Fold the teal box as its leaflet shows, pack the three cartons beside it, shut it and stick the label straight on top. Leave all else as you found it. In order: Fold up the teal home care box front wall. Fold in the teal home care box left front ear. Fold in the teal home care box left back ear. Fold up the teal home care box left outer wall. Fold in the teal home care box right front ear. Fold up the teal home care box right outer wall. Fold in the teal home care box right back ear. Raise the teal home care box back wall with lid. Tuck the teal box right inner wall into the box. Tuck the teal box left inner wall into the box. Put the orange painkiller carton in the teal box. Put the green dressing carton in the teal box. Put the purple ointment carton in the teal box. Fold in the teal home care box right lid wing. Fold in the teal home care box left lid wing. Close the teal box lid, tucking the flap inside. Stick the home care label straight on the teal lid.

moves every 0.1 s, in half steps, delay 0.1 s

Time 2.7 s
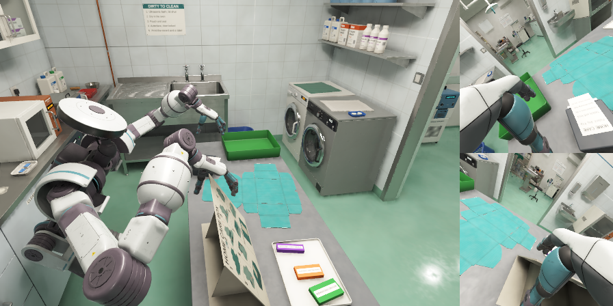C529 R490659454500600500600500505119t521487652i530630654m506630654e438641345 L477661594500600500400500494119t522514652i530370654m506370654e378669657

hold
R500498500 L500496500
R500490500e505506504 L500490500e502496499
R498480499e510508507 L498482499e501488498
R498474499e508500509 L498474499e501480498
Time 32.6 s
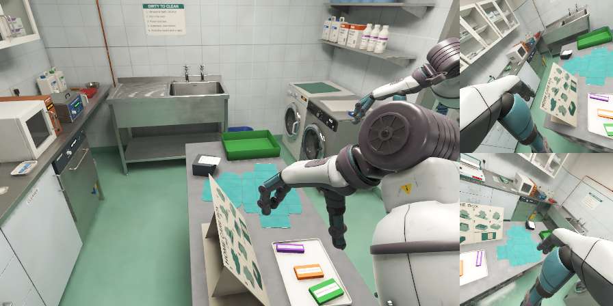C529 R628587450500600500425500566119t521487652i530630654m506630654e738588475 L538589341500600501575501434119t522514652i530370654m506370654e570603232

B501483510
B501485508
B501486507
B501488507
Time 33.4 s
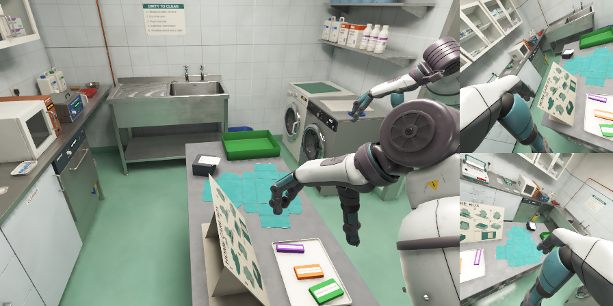C529 R629587455500600500422500563119t521487652i530630654m506630654e738588486 L544589342500600501578500437119t522514652i530370654m506370654e583603235

hold
B500499501
B501498501
B501497502
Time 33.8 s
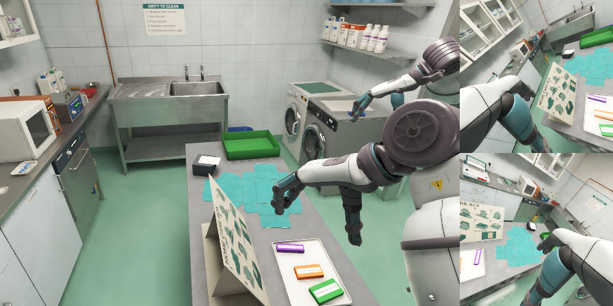C529 R629587455500600500422500563119t521487652i530630654m506630654e738588487 L545589342500600501578501438119t522514652i530370654m506370654e584603235

B502495504
B503492506
B504489508
B505488510
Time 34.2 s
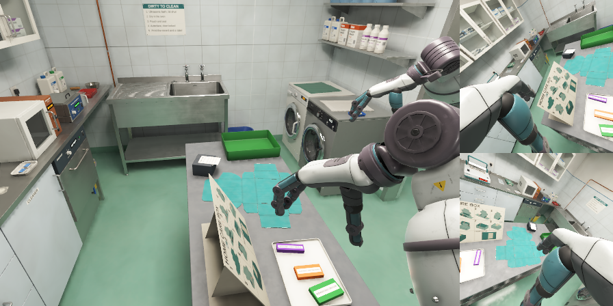C529 R627586457500600500421500561119t521487652i530630654m506630654e736588490 L546589342500600501579501439119t522514652i530370654m506370654e586603236

B505486512
B506484513
B507481514
B508480516
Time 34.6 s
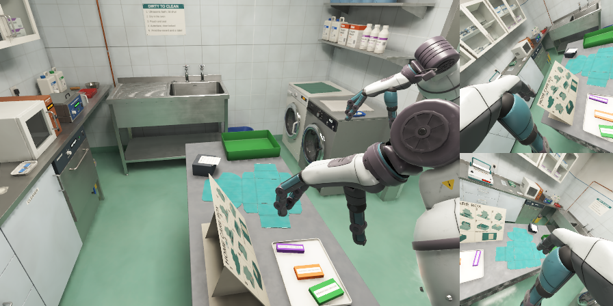C529 R624586460500600500419500558119t521487652i530630654m506630654e732588498 L547589342500600501582501442119t522514652i530370654m506370654e592603237

B508478518
B509476519
B510474520
B510473522
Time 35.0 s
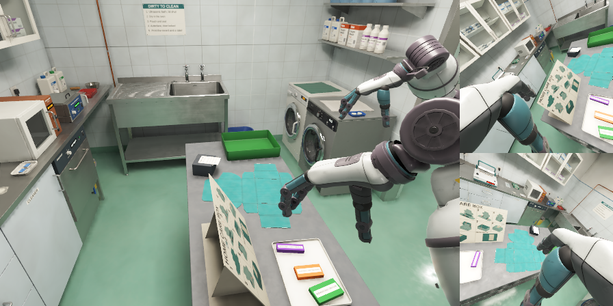C529 R621587464500600500416500554119t521487652i530630654m506630654e727588506 L550589342500600501584501446119t522514652i530370654m506370654e599603239

B511471523
B512470524
B512468525
B512467526
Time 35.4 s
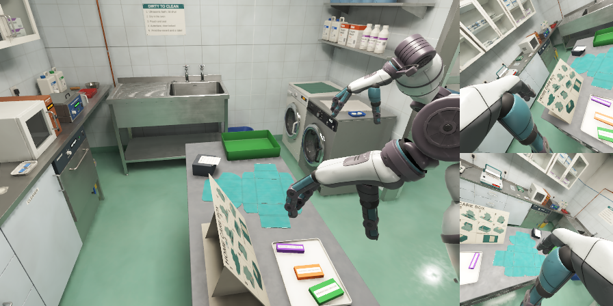C529 R614587470500600500412500547119t521487652i530630654m506630654e716588522 L553589343500600501588501453119t522514652i530370654m506370654e612603245

B513466527
B514465528
B514464529
B514463530
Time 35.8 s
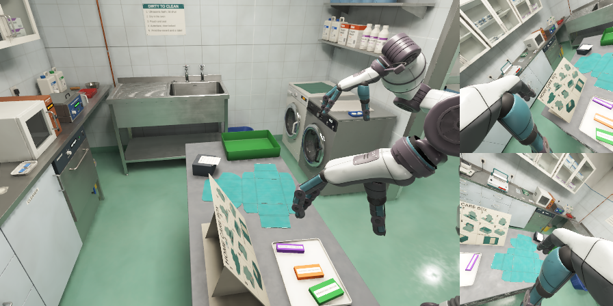C529 R608586475500600500408500540119t521487652i530630654m506630654e707588532 L557589344500600501592501460119t522514652i530370654m506370654e621603250

B515462530
B515462531
B515461531
B515461531
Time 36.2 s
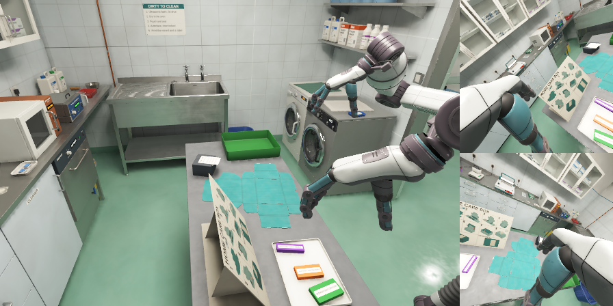C529 R599587482500600500405500530119t521487652i530630654m506630654e690588550 L562589346500600501595501470119t522514652i530370654m506370654e636603260

B516460532
B516460532
B516460532
B515461531
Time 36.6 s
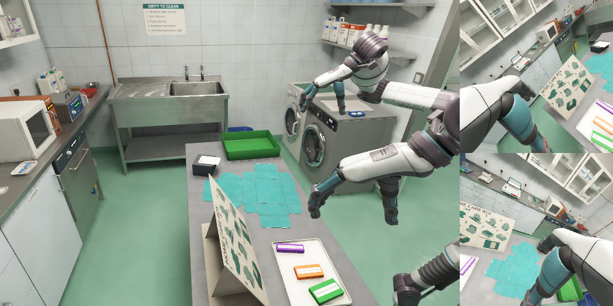C529 R589587487500600500402500521119t521487652i530630654m506630654e673588564 L566589348499600501598501479119t522514652i530370654m506370654e649603269

B515461531
B515461531
B515461531
B515462531
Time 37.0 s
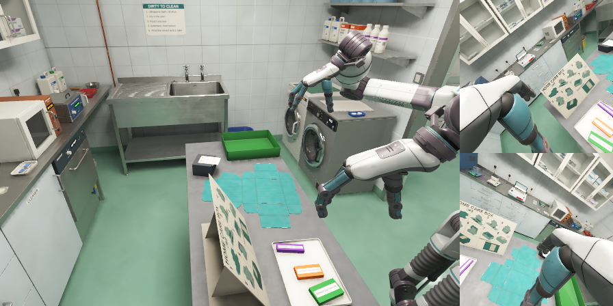C529 R580586491500600500401500511119t521487652i530630654m506630654e656588576 L570589350499600501599501489119t522514652i530370654m506370654e660603280

B515463530
B514464529
B514465528
B513466527
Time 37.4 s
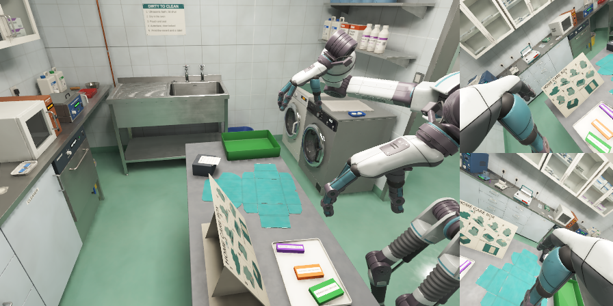C529 R570587494500600500400500502119t521487652i530630654m506630654e638588585 L573589353499600501600501498119t522514652i530370654m506370654e669603291

B513466527
B512468526
B512469524
B511471523
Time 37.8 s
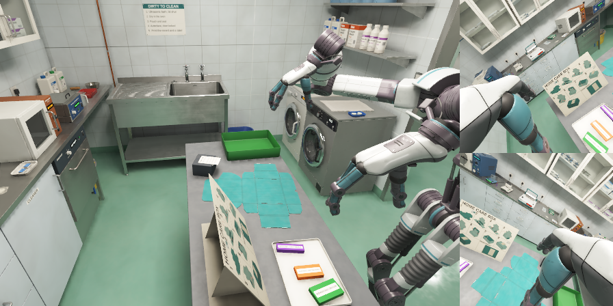C529 R562587496500600500400500495119t521487652i530630654m506630654e623588592 L575589355499600500600501506119t522514652i530370654m506370654e676603301

B511472522
B510474521
B509476519
B508478518
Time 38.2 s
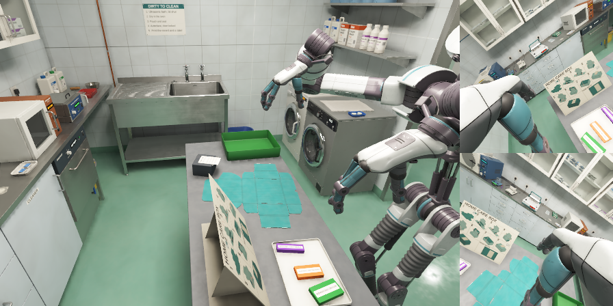C529 R556587497500600500401500489119t521487652i530630654m506630654e612588596 L577589357499600500599501511119t522514652i530370654m506370654e680603308

B508479517
B507481515
B506483513
B505485512
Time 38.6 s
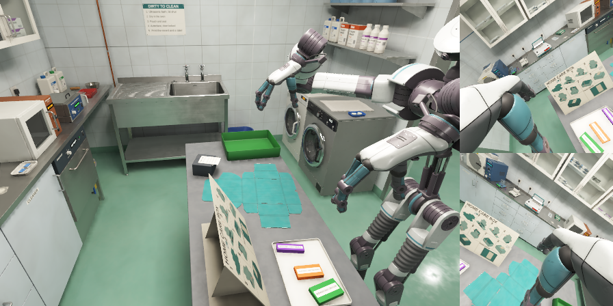C529 R551587497500600500401500484119t521487652i530630654m506630654e602588599 L579589359499600500599501516119t522514652i530370654m506370654e684603315

B505487510
B504490508
B503492507
B502494505
